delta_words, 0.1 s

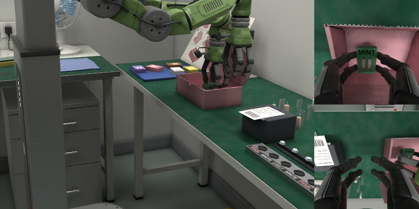R 266 369 1429, 0 100 0, -39 0 92, 21, tips 19 -19 147, 18 18 146, -18 18 147, -18 -18 146. L 219 463 1589, -1 100 1, -40 -1 92, 40, tips 19 28 146, 18 -28 146, -18 -28 145, -18 28 146. Base. Camera 1281, 1 32 95, 100 -2 0

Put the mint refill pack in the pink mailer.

R right 0 tipaway 0 open 1t500500500i500500500m500500500r500500500 L down 38 away 1 tipright 1 close 15t500485496i500522493m500522493r500478493 B500500500
